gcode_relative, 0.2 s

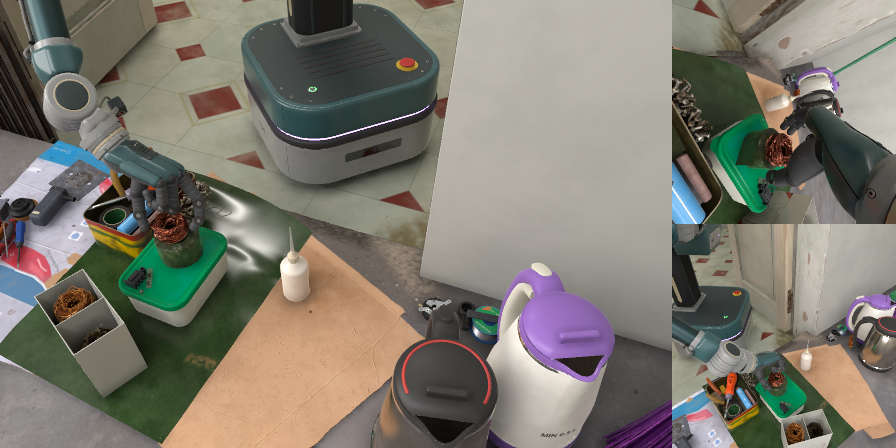R 404 -464 138, 41 -11 -91, 43 90 9, 68, tips 15 5 125, 24 89 125, 7 88 126, -10 41 63, -21 38 58. Camera 1061 -455 785, -62 26 -74, 40 92 -1

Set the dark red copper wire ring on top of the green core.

G91 G1 X0.1 Y0.3 Z1.0 A0.0 B0.0 C0.0 S68.2
M100 (ring) 0.0 0.0 1.3
M100 (little) -0.4 0.5 1.1
